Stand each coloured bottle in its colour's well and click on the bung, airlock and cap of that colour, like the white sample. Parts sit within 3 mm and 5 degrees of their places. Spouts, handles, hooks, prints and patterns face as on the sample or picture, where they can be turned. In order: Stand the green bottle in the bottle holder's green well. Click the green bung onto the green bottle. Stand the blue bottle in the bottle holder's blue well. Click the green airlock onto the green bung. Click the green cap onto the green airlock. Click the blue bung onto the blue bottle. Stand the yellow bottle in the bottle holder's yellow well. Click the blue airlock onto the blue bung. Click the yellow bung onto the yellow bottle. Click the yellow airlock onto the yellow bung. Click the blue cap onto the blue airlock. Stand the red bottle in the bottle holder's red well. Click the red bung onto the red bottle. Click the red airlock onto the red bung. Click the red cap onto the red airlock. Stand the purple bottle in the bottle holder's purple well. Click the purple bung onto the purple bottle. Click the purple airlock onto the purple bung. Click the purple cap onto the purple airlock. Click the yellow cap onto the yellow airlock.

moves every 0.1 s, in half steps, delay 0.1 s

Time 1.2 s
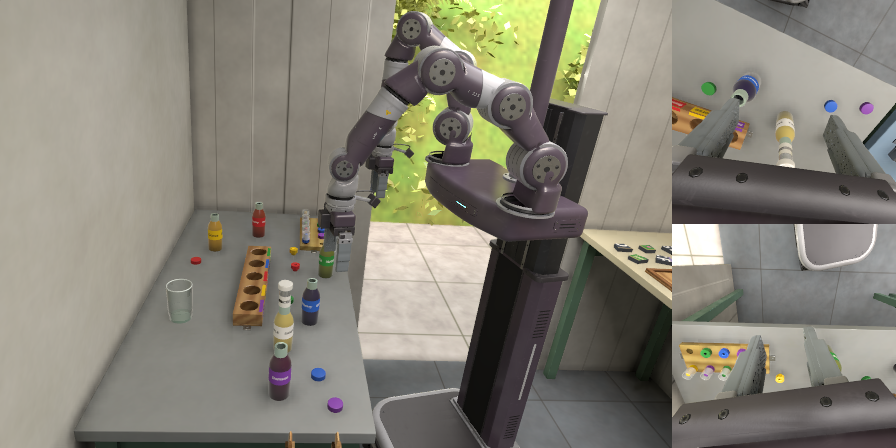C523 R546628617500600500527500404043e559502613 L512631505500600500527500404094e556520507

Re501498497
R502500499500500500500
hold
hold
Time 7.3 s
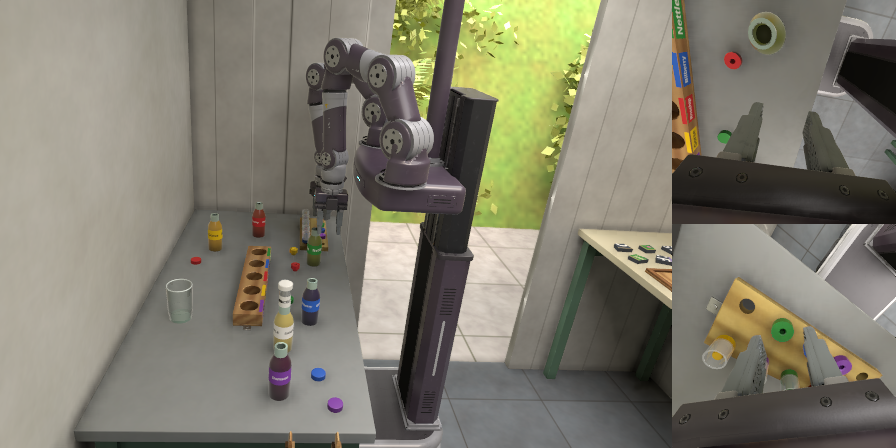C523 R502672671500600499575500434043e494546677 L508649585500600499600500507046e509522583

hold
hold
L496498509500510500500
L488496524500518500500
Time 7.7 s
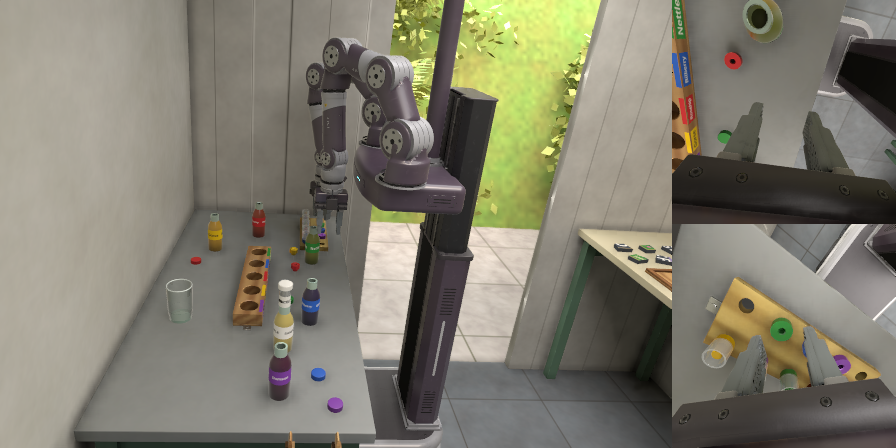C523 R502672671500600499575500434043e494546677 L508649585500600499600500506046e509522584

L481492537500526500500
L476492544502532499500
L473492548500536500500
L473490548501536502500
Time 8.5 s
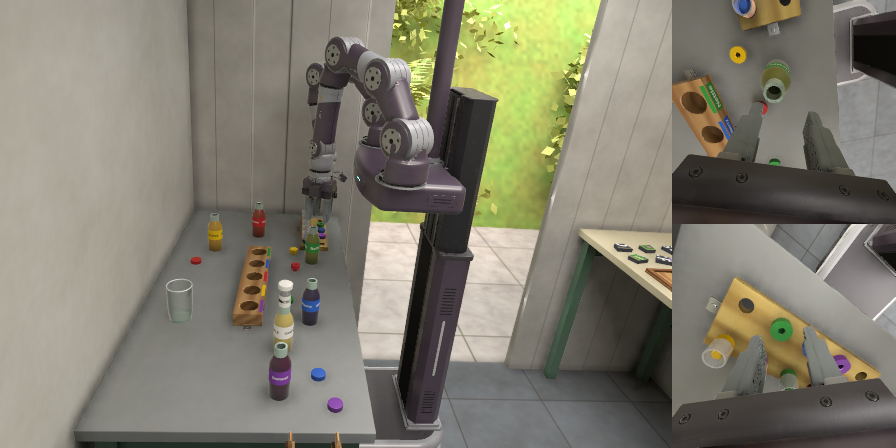C523 R502672671500600499575500434043e494546677 L498646604500600499592500461046e510522589

L494496510
L499498503501502502500
L502498499
hold
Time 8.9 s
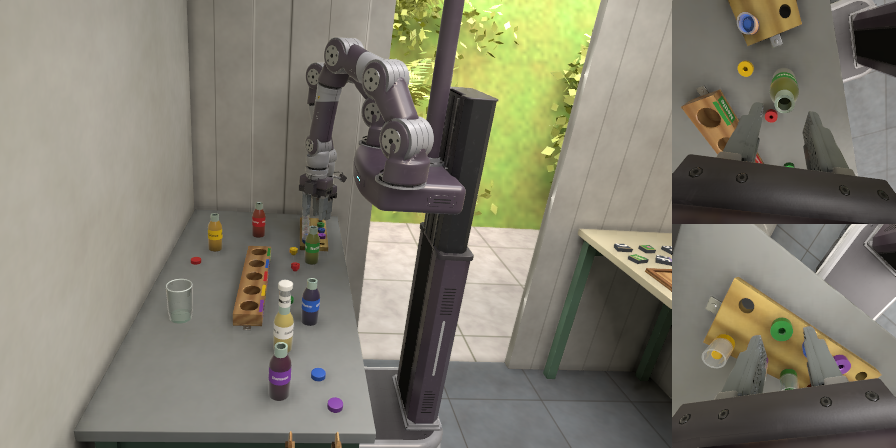C523 R502672671500600499575500434043e494546677 L496646606500600500590500456046e510522589

hold
hold
L503498496
hold
hold
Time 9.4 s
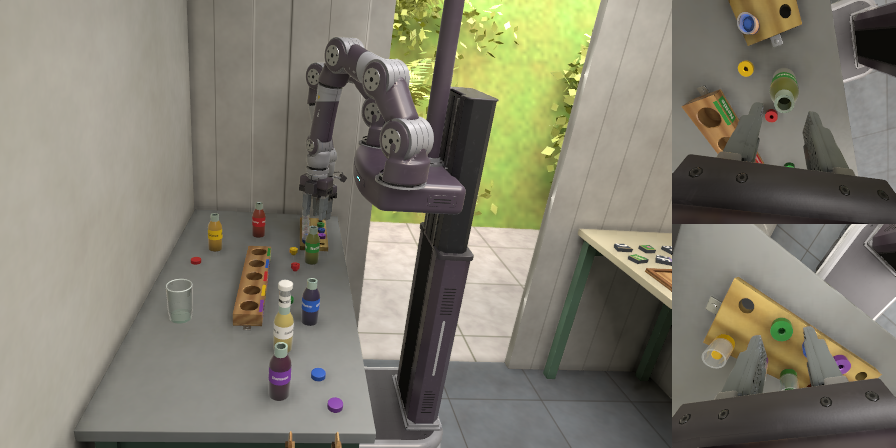C523 R502672671500600499575500434043e494546677 L497646606500600500590500456046e510522589

hold
L503534496
L503566496
L503562496
L504542498
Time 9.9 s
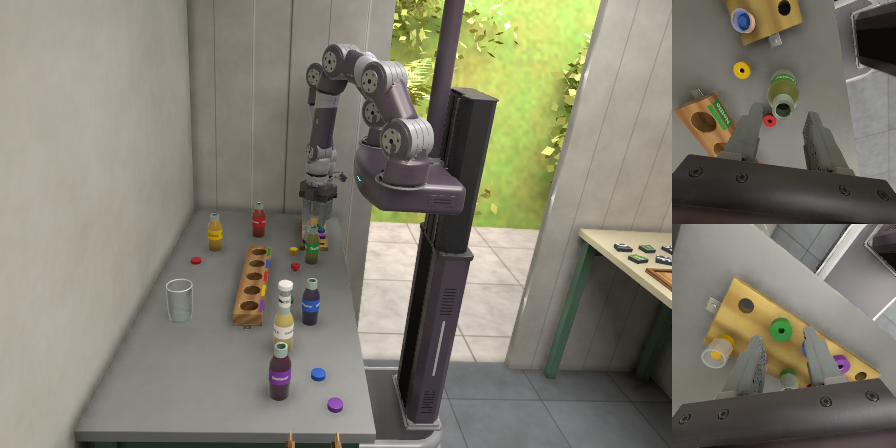C523 R502672671500600499575500434043e494546677 L497655605500600500590500456046e507531593

L502520499
hold
hold
L503498496500500500460
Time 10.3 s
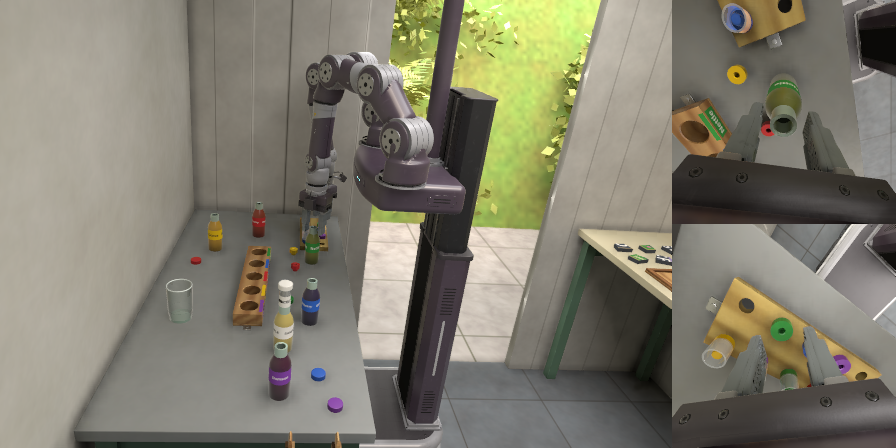C523 R502672671500600499575500434043e494546677 L497659606500600500590500456046e507533594

L502498499500500500460
L502498499500500500469
hold
L501494497
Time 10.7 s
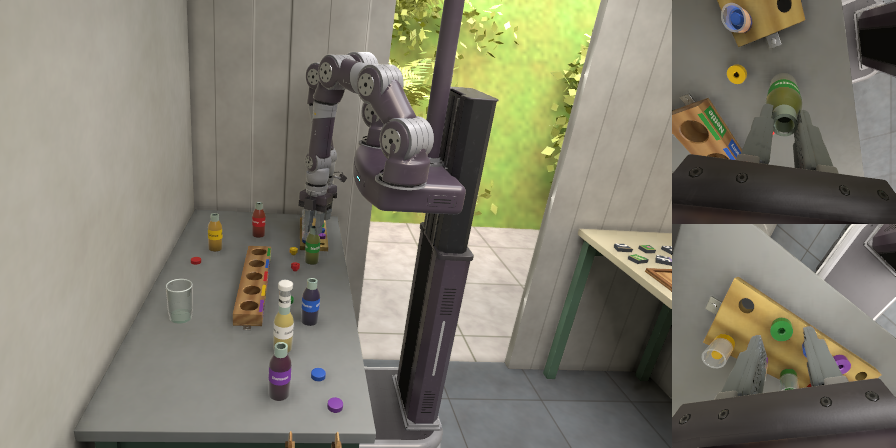C523 R502672671500600499575500434043e494546677 L497659605500600500590500456026e507533594

L494476497500506500500
L484458495500514500500
L469456494500522500500
L457460491500530500500
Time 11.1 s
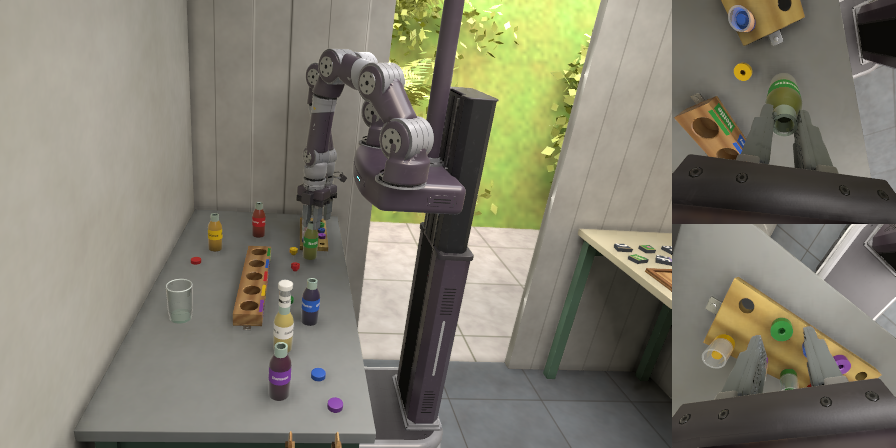C523 R502672671500600499575500434043e494546677 L493652605500600500585500447026e506528590

L451466492500536500500
L451472492501536502500
L451476492501536502500
L451478492500536500500
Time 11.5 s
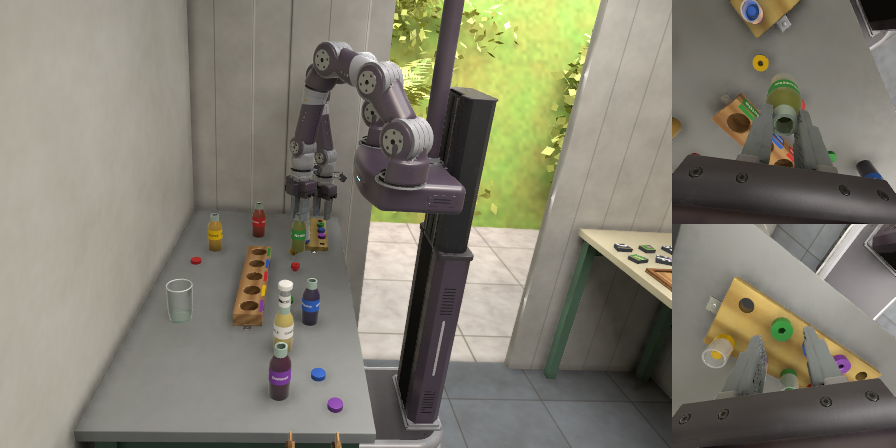C523 R502672671500600499575500434043e494546677 L482646603500600500568500426026e502525585

L451482490500536500500
L450486490501536502500
L452492491500536500500
L452496491500534500500
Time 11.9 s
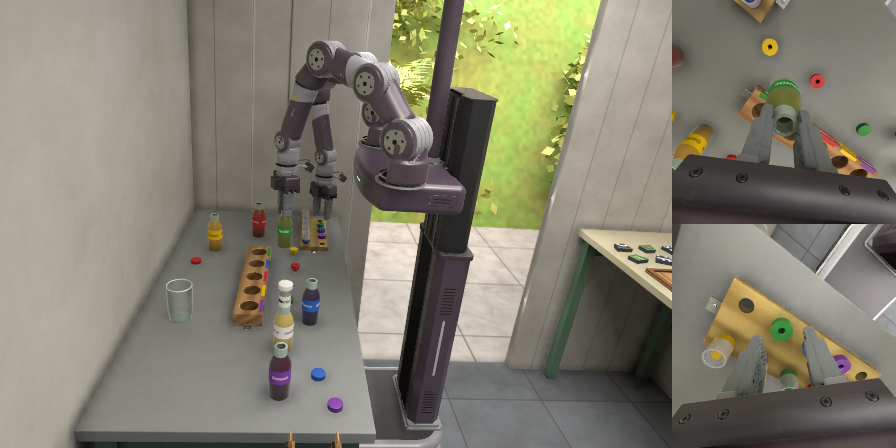C523 R502672671500600499575500434043e494546677 L471644602500600500545499411026e498525581

L451498492501534502500
L451500492501536502500
L452502491500536500500
L457502491500532500500
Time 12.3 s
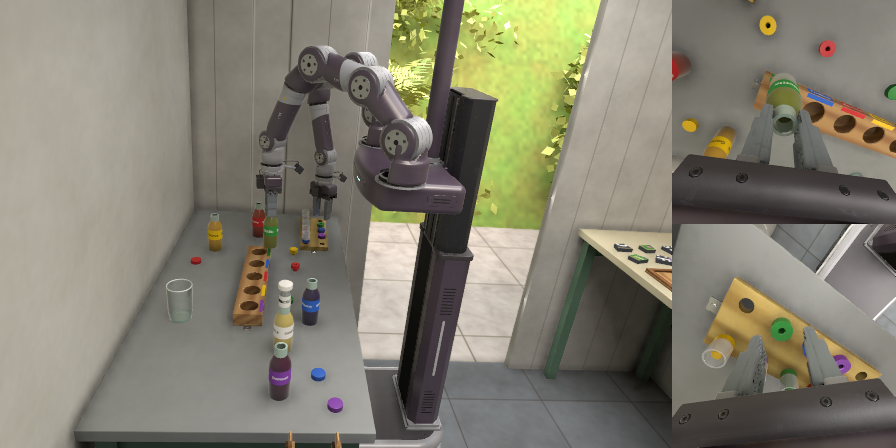C523 R502672671500600499575500434043e494546677 L460645600500600500520500402026e492529579

L466500491501526502500
L477500494501518502500
hold
L499496498500502500500
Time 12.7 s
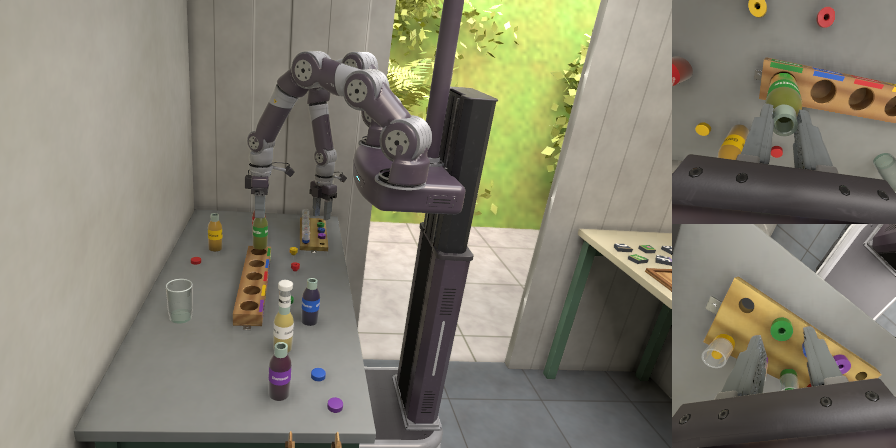C523 R502672671500600499575500434043e494546677 L454645599500600500507500400026e490532578

hold
hold
L502512499
L499524498
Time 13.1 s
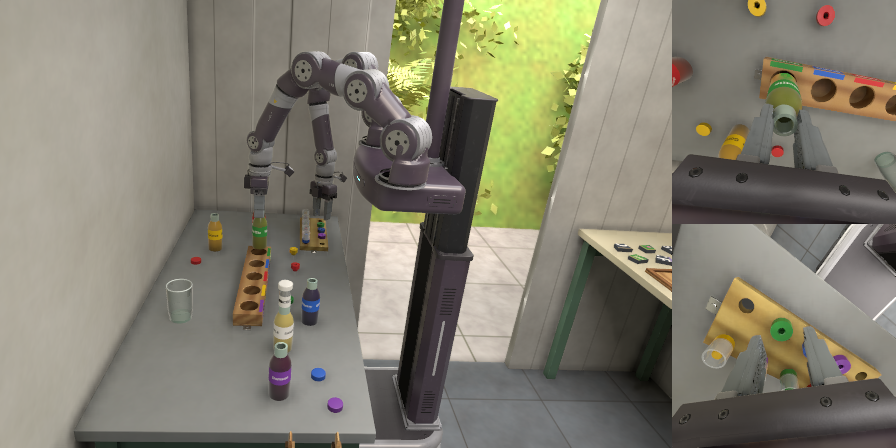C523 R502672671500600499575500434043e494546677 L454646599500600500506500400026e490533578

L499528498
R502502499 L502528499
R503522501 L502528499
R501540502 L504528498
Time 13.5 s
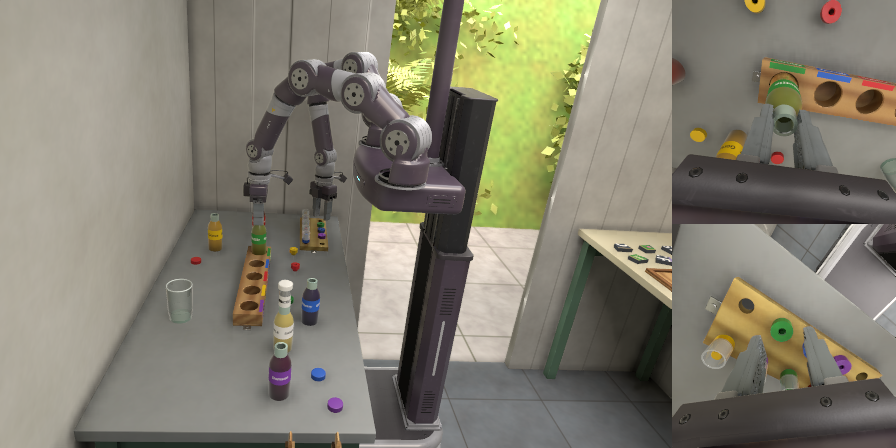C523 R502674671500600499575499434043e494548678 L454653599500600500506500400026e488538579

R500538500 L502522499
R502526499 L502514499
L503506496
R503502496
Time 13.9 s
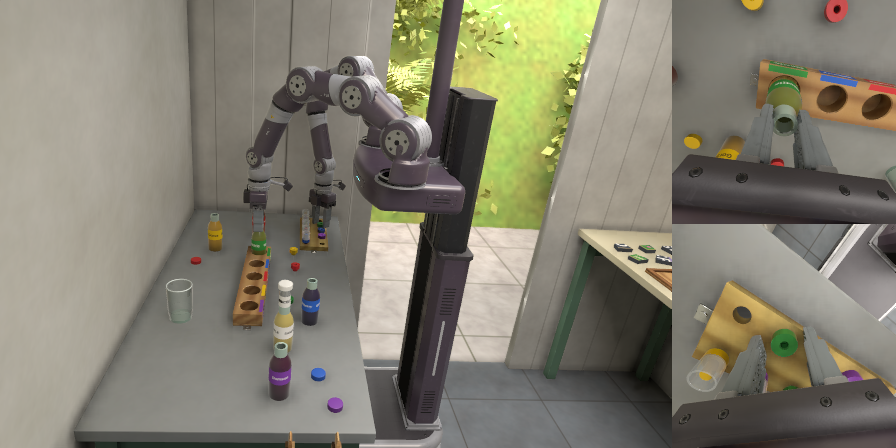C523 R502680671500600499575499434043e493555679 L454657599500600500506500400026e487542579

R501498497
hold
hold
L502500499
hold
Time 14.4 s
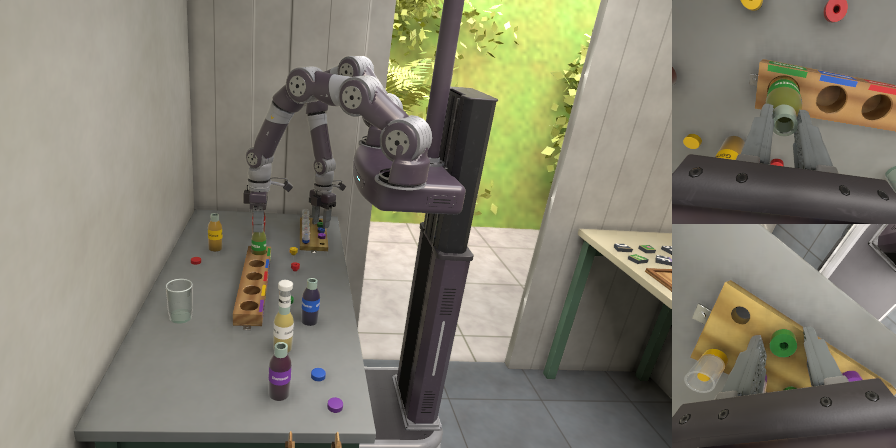C523 R502680671500600499575500434043e493555678 L454657599500600500506500400026e487542579

hold
L502496499
hold
hold
